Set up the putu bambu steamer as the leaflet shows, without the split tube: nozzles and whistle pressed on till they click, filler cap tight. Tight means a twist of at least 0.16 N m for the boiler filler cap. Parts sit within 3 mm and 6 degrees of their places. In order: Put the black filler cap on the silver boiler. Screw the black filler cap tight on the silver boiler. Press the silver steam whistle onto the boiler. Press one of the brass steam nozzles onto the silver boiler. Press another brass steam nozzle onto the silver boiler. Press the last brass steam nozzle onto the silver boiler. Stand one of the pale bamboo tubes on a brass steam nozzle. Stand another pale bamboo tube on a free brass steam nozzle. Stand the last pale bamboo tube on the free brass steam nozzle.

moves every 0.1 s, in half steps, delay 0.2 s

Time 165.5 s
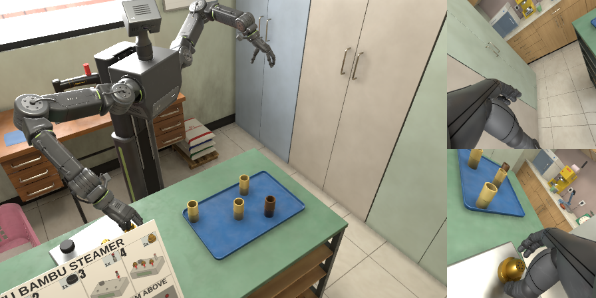C538 R426706417500600500596500471049t512509604i520572605m504571605r491534550l482533546e353630466 L548659617500600500411500545081t513510603i518411604m503410605r489410602l476412586e474616681

R578446563500502500500m500499500r500500502l501500503
R597464570
R609488572e558468469
R615506570r500500501l500500501
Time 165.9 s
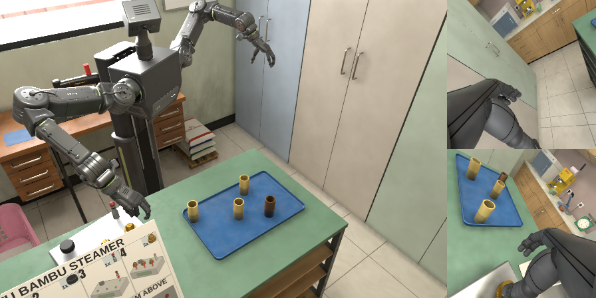C538 R434696423499600500595500470054t513506605i520573605m505573605r491534554l482533549e354625468 L547659617500600500411500545081t513510603i518411604m503410605r489410602l476412586e474616681

R616520567
R618530563501498498500
R616534560
R608536556
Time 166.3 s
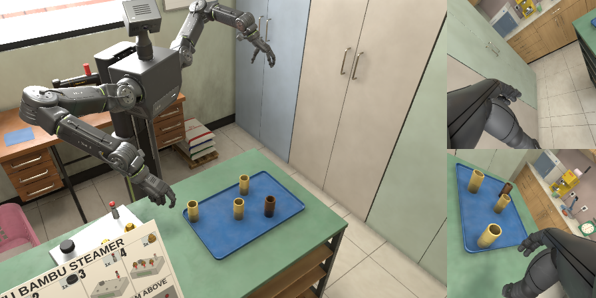C538 R453697434499600500595501470054t513506605i520573605m505573605r491534556l482533550e365621461 L548659617500600500411500545081t513510603i518411604m503410605r489410602l476412586e474616681

R588532544
R564526529
R537516516
hold
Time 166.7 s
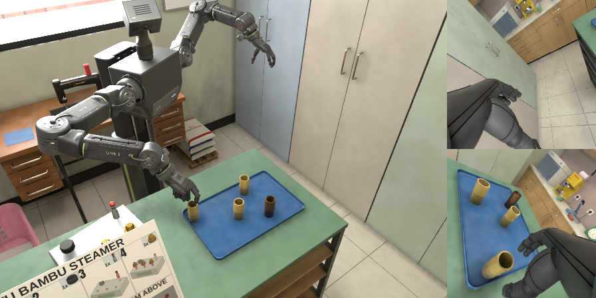C538 R470703443499600500596501471054t513506605i520573605m505573605r491534556l482533550e374641451 L548659617500600500411500545081t513510603i518411604m503410605r489410602l476412586e474616681

hold
hold
hold
hold
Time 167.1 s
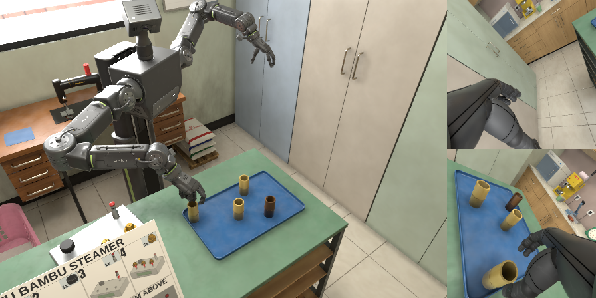C538 R473704444500600500595500470054t513506605i520573605m505573605r491534556l482533550e376655450 L548659617500600500411500545081t513510603i518411604m503410605r489410602l476412586e474616681

R498514499
R498528499
R498546499
R498552499
R497550501
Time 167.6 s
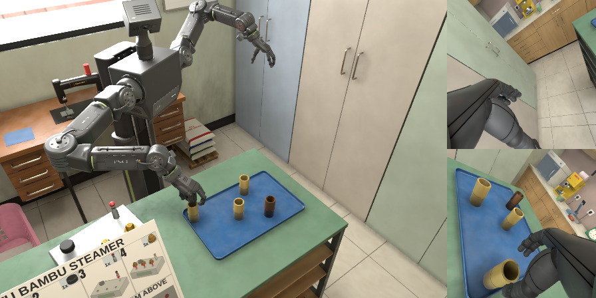C538 R473707444500600500596500470054t513506605i520573605m505573605r491534556l482533550e376656450 L548659617500600500411500545081t513510603i518411604m503410605r489410602l476412586e474616681

R499540502
R499524502
hold
R497504501
